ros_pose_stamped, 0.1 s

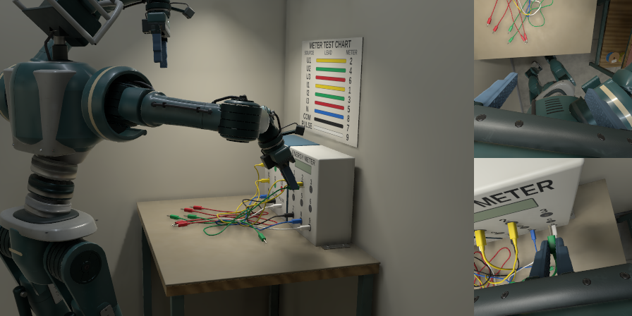R 452 -446 173, 39 -26 -88, -57 -82 -1, 11. L 257 -132 507, -8 -12 -99, -76 -63 14, 110. Base. Camera -771 -1243 520, 76 62 -19, 63 -77 1
right_pose: {position: {x: 0.4519, y: -0.4456, z: 0.1734}, orientation: {x: 0.925, y: -0.293, z: 0.232, w: 0.070}}
right_gripper: {position: 0.0108}
left_pose: {position: {x: 0.2567, y: -0.1319, z: 0.5069}, orientation: {x: 0.904, y: -0.421, z: -0.008, w: 0.072}}
left_gripper: {position: 0.1100}
base: {forward: 0.0000, left: 0.0000, turn_left: 0.000}

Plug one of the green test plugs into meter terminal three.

right_pose: {position: {x: 0.4599, y: -0.4505, z: 0.1653}, orientation: {x: 0.925, y: -0.294, z: 0.232, w: 0.070}}
right_gripper: {position: 0.0000}
left_pose: {position: {x: 0.2566, y: -0.1317, z: 0.5069}, orientation: {x: 0.904, y: -0.421, z: -0.009, w: 0.072}}
base: {forward: 0.0001, left: 0.0000, turn_left: 0.000}
